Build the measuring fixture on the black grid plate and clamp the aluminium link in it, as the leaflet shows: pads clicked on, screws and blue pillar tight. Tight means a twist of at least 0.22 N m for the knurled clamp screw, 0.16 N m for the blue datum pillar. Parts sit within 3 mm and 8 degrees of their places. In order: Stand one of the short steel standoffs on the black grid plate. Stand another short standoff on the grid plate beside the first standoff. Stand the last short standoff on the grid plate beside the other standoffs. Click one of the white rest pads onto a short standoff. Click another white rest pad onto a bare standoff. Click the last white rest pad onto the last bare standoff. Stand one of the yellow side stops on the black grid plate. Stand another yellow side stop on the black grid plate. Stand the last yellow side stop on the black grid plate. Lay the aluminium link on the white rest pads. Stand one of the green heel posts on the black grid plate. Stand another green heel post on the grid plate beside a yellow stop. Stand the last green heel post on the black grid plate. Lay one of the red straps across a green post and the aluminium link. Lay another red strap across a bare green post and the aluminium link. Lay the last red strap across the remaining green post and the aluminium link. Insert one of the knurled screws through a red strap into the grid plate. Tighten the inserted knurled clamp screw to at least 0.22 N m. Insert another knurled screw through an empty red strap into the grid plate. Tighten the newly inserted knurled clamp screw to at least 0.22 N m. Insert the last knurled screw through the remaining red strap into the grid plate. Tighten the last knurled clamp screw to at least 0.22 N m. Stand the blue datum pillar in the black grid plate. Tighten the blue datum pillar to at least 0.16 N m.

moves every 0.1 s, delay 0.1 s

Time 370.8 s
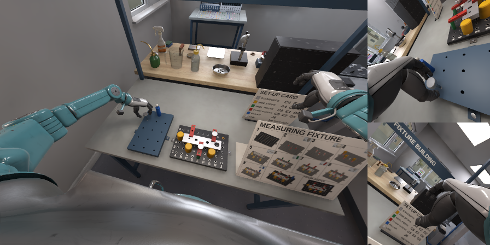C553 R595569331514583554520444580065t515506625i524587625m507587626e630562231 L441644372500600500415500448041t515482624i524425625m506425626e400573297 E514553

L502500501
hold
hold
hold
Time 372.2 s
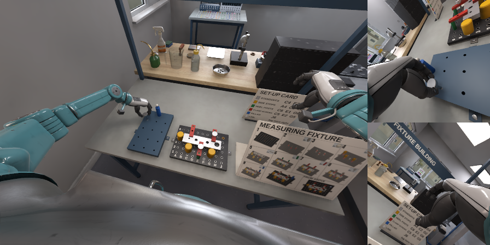C553 R595569331514583554520444580065t515506625i524587625m507587626e630562231 L442644372500600500415500448024t515475625i524435626m506435626e400573298 E514553

L500495500t500493498
L500484500
L500470500500498500500e486483499
L500458500500494500500
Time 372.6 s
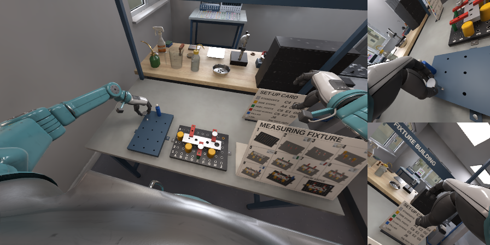C553 R595569331514583554520444580065t515506625i524587625m507587626e630562231 L442637372500600500415500447023t515474624i524435625m507436626e397570297 E514553

L502453499500491500500
L505453498500487500500t501492498i500503499
L510460496499484500500m500505498
L515472493499482500500
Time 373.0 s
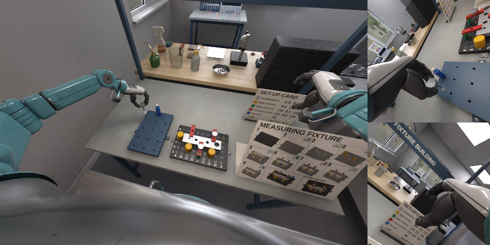C553 R595569331514583555520444580065t515506625i524587625m507587626e630562231 L443620372499600501424500435023t515473624i524435625m507436626e391562296 E514553

L519484492500481500500t500492499
L522492491500481499500
L524496490500482499500
L525499490499482500500
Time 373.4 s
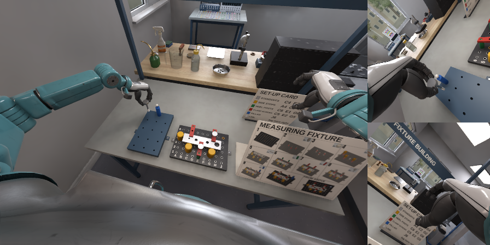C553 R595569331514583554520444580065t515506625i524587625m507587626e630562231 L453614367500600500447500415023t515474625i524435625m507436626e390560295 E514553

L524500490500481500500
L525500490500481500500
L525499490500481499500
L524500490500481500500e520511512
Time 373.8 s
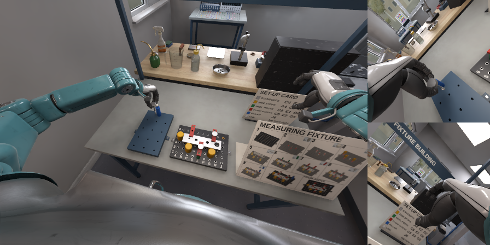C553 R595569331514583554520444580065t515506625i524587625m507587626e630562231 L462614364500600500468500405023t515474625i524435625m507436626e394564298 E514553

L524500490500481500500
L525499491500481500500
L525499490500481500500
L524500490500481500500
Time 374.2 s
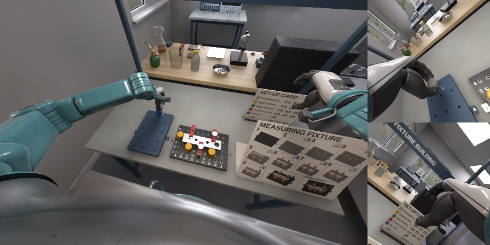C553 R595569331514583554520444580065t515506625i524587625m507587626e630562231 L474614359500600500500500400023t515474625i524435625m507436626e407571304 E514553

L524500490500481500500
L524500490500482500500
L525500490500482501500
L525500490500481501500
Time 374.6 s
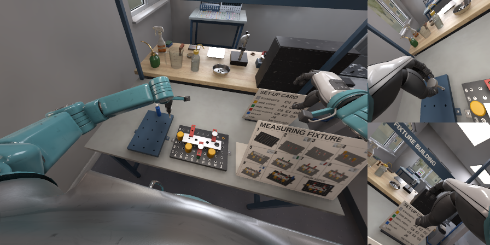C553 R595569331514583554520444580065t515506625i524587625m507587626e630562231 L483614356501600500523500403023t515474625i524435625m507436626e417575307 E514553

L525500490500481500500
L524500490500482500500e539504505
L526499489500482500500e535487513
L525499489500482500500e531466522
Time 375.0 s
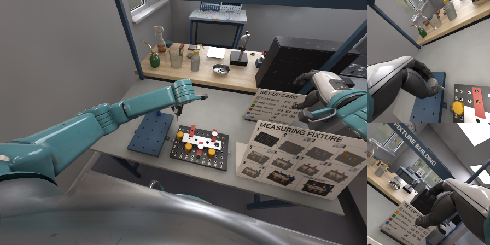C553 R595569331514583554520444580065t515506625i524587625m507587626e630562231 L495614351501600500552500415023t515474625i524435625m507436626e438577311 E514553

L523500491500481500500e531459522
L522500491500481500500e535464515
L524499490499481500500e538471508
L524498490499481500500e539477503
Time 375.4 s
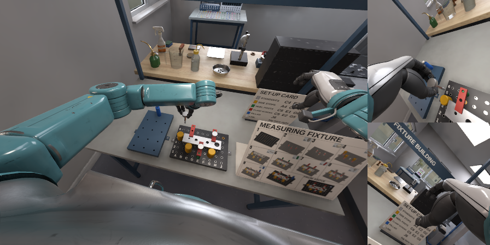C553 R595569331514583554520444580065t515506625i524587625m507587626e630562231 L505614347500600500573500432023t515474625i524435625m507436626e452562318 E514553

L521504491500482500500e536486498
L517515493500484500500e530496494
L511522496500489500500e522503493
L505523498500494500500e512509493
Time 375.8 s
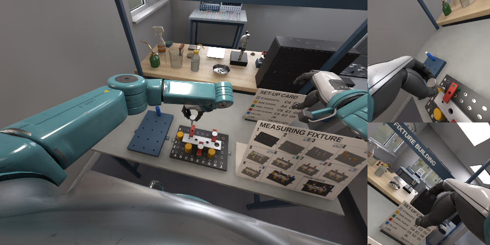C553 R595569331514583554520444580065t515506625i524587625m507587626e630562231 L512618344500600500586500450023t515474625i524435625m507436626e463558317 E514553

L501517499e504508496
L499509500
hold
hold
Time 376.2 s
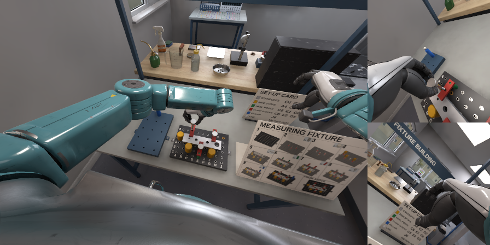C553 R595569331514583554520444580065t515506625i524587625m507587626e630562231 L512624344500600500588500452023t515474625i524435625m507436626e466561315 E514553

hold
L500501500500500499500
L500502499499500498500
L500504499
L501505500
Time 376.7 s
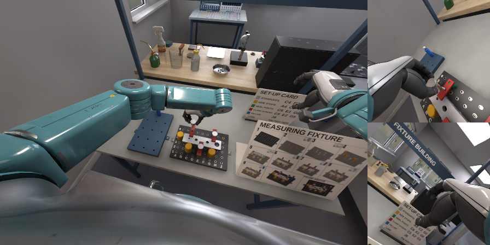C553 R595569331514583554520444580065t515506625i524587625m507587626e630562231 L512625343501600499588498452023t515474625i524435625m507436626e465562315 E514553

L501508500
L500511500
L499515500
L500519499
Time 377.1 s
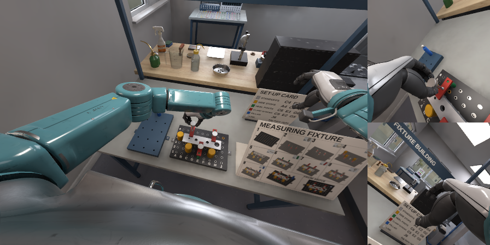C553 R595569331514583554520444580065t515506625i524587625m507587626e630562231 L512629343501600499588498452023t515474625i524435625m507436626e466563315 E514553

L500519499
L500517499
L500514500
L500511500
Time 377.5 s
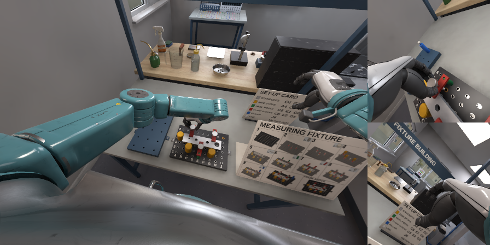C553 R595569331514583554520444580065t515506625i524587625m507587626e630562231 L512636343501600499588498452023t515474625i524435625m507436626e467567312 E514553

L500507500
L500503500
L500502500
hold
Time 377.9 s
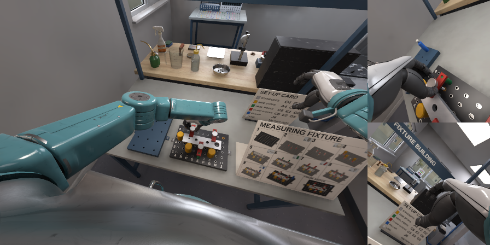C553 R595569331514583554520444580065t515506625i524587625m507587626e630562231 L512639343501600499588498452023t515473625i524435625m507436626e468569311 E514553

L500501500
hold
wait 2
L501500500e499507496
Le498516492
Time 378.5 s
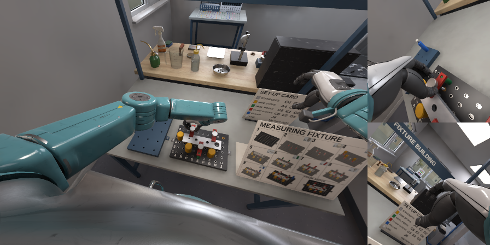C553 R595569331514583554520444580065t515506625i524587625m507587626e630562231 L512639343501600499588498452023t515473625i524435625m507436626e468569311 E514553

Le497520489
Le498521487
Le500520486
Le501519485
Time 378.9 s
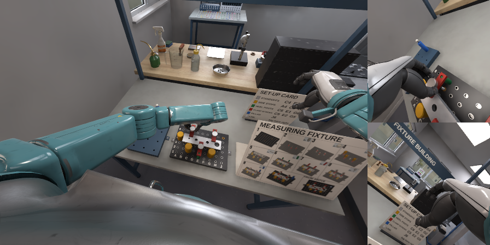C553 R595569331514583554520444580065t515506625i524587625m507587626e630562231 L512639343501600499588498452023t515473625i524435625m507435626e468578306 E514553

Le503518484
Le504517483
Le504513486
hold
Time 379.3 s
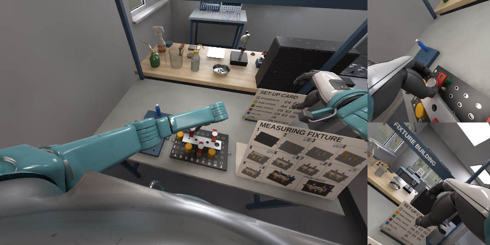C553 R595569331514583554520444580065t515506625i524587625m507587626e630562231 L512639343501600499588498452023t515473625i524435625m507435626e469585299 E514553

hold
L500500500501502501500
L501500500501507501500t501488497i499505499m499507498e494499504
L501500500501524501500t501483495i499508498m499509497
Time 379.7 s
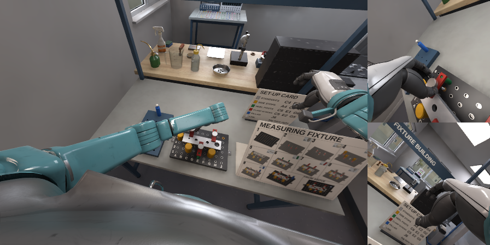C553 R595569331514583554520444580065t515506625i524587625m507587626e630562231 L512639343500600500586499448023t515473625i524435625m507435626e468586300 E514553

L500500501501543500500e458503513
L500500500500552500500
L500500500499554500500
L500500500499555500500
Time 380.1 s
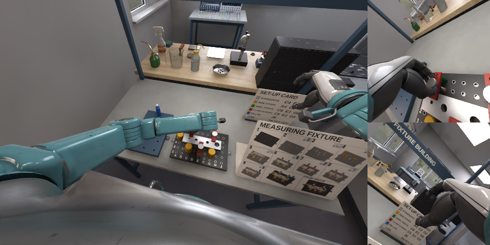C553 R595569331514583555520444580065t515506625i524587625m507587626e631562231 L513640343500600500543500410022t515472624i524436625m506436626e455587303 E514553

L500500500500555500500
L500500500500554499500
L500500500499554499500e460476512
L500499500499555500500
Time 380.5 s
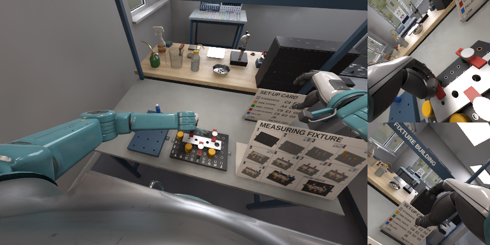C553 R595569331514583555520444580065t515506625i524587625m507587626e631562231 L513640343500600500456500410022t515472624i524436625m506436626e430579309 E514553

L500500500499553500500
L500499500499546499500
L500499500499538499500
L500499500499533500500
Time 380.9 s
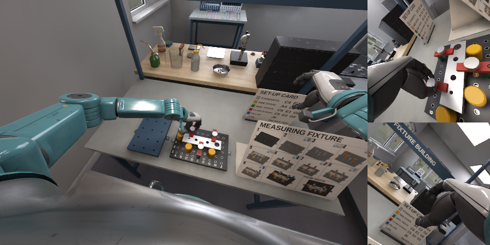C553 R595569331514583554520444580065t515506625i524587625m507587626e630562231 L512639343500600500409500458021t515472624i524436625m506436626e425568314 E514553

L500499500500532500500
L500499500500532500500
L500499500500532500500
L501498501500535500500e521514498
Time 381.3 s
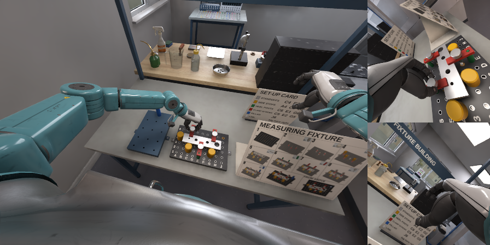C553 R595569331514583554520444580065t515506625i524587625m507587626e630562231 L512639343499600500400499503022t516472624i524435625m506436626e430565316 E514553

L500499501500544500500
L500499500500550500500
L501498500500548500500
L501498500500544500500
